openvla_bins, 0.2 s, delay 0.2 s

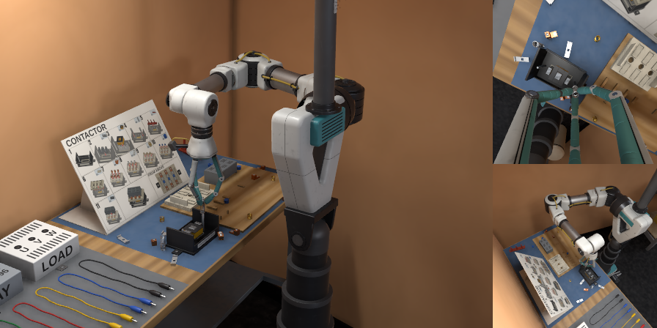R -126 104 2045, -2 91 42, 49 -36 79, 10, tips 0 -11 199, 11 6 199, -9 6 199. Base. Camera 1886, 2 -91 -42

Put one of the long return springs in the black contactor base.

128 129 128 128 128 128 0 128 128 128 128 128 128 128 128 128 128 128 128
